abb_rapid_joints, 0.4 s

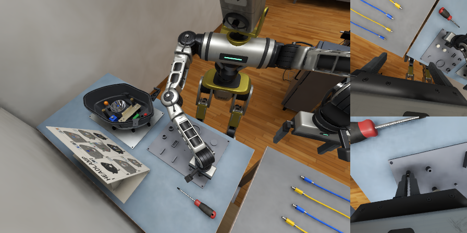R joints 69 3 -81 51 -111 84 64, 533 -18 28, 0 -1 -100, -27 -96 1, 8. L joints 124 44 -103 87 -66 102 -137, 459 240 366, 0 0 -100, 0 -100 0, 110. Torso joints 395. Base. Camera 763 -15 836, -52 -23 -82, -32 94 -7
T_ROB_R: MoveAbsJ [69.2,2.8,-80.7,51.3,-111.4,83.7,63.9], vmax, fine, tool0;
T_ROB_R: g_MoveTo 7.9;
T_ROB_L: MoveAbsJ [124.2,44.1,-103.2,86.8,-66.3,102.4,-137.5], vmax, fine, tool0;
T_ROB_L: g_MoveTo 110.0;
Set_torso [395.1];
Set_base [0.0,0.0,0.0];

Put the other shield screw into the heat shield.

T_ROB_R: MoveAbsJ [72.7,7.1,-79.1,59.9,-109.2,89.1,66.8], vmax, fine, tool0;
T_ROB_R: g_MoveTo 0.0;
T_ROB_L: MoveAbsJ [124.2,44.0,-103.2,86.8,-66.3,102.4,-137.5], vmax, fine, tool0;
